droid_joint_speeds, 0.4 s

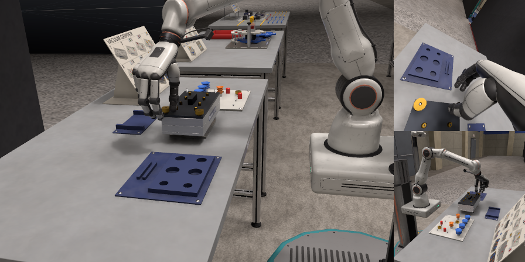R joints -4 15 94 19 71 -101, 615 169 108, -1 0 -100, 36 93 -1, 50, tips 24 27 178, 34 97 178, 9 98 178, -14 57 93, -30 55 84. Torso joints 374. Base. Camera 251 1203 468, 23 -90 -37, -97 -23 -4

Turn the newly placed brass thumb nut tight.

[0.00, 0.22, -0.30, -0.05, 0.07, 0.04, 0.62, -0.002, -0.007, -0.003, 0.000, 0.011, -0.001, 0.000, 0.012, 0.000, 0.000, 0.000, 0.000, 0.000, 0.000, 0.000, 0.000, 0.000, 0.000, 0.000]
